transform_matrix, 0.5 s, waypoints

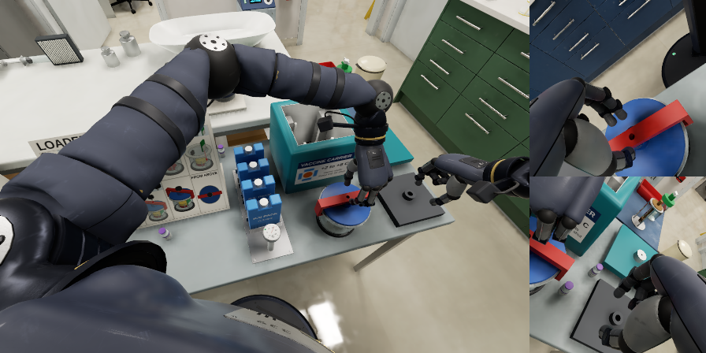R 520 -199 203, 0 0 -100, 78 63 0, 23, tips 15 20 124, 16 73 126, 7 43 74, -10 40 66, -22 39 60. L 471 -46 168, 6 6 -100, 78 62 9, 34, tips 15 -22 124, 24 -71 125, 6 -71 125, -10 -40 66, -21 -39 59. Base. Camera 116 30 651, 52 24 -82, 42 -91 0
right matrix: -0.628 0.778 0.003 0.520 0.778 0.628 -0.004 -0.199 -0.005 0.000 -1.000 0.203; gripper: 0.023; thumb: 0.015 0.020 0.124; index: 0.016 0.073 0.126; middle: 0.007 0.043 0.074; ring: -0.010 0.040 0.066; little: -0.022 0.039 0.060
left matrix: -0.627 0.776 0.062 0.471 0.779 0.624 0.063 -0.046 0.011 0.088 -0.996 0.168; gripper: 0.034; thumb: 0.015 -0.022 0.124; index: 0.024 -0.071 0.125; middle: 0.006 -0.071 0.125; ring: -0.010 -0.040 0.066; little: -0.021 -0.039 0.059
base: 0.000 0.000 0.000

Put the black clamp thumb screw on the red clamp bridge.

right matrix: -0.533 0.781 -0.326 0.533 0.664 0.625 0.410 -0.167 0.524 0.002 -0.852 0.175; thumb: 0.015 0.021 0.124; middle: 0.007 0.043 0.075; little: -0.021 0.039 0.060
left matrix: -0.771 0.636 0.041 0.448 0.637 0.768 0.069 0.128 0.012 0.079 -0.997 0.260; gripper: 0.044; thumb: 0.015 -0.017 0.124; index: 0.024 -0.076 0.125; middle: 0.006 -0.076 0.125
